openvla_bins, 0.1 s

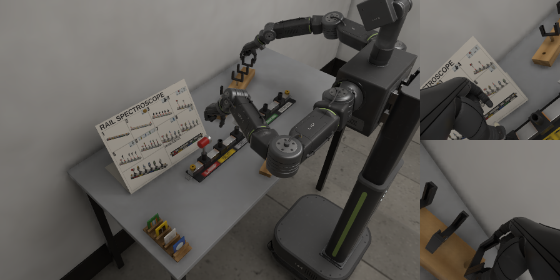R 200 -423 1845, 0 70 71, -90 -30 31, 38, tips 13 5 104, 12 74 105, 6 36 57, -8 34 52, -17 33 47. L 23 -68 1346, 0 70 71, 74 48 -48, 21, tips 13 -16 105, 13 -63 106, 5 -37 62, -8 -34 55, -18 -33 50. Base. Camera 1113, -1 -71 -71

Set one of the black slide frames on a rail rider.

128 121 120 128 129 129 72 128 128 128 128 128 128 128 128 128 128 128 128 128 128 128 128 128 128 128 128 128 67 128 128 128 128 128 128 128 128 128 128 128 128 128 128 128 128 128 128
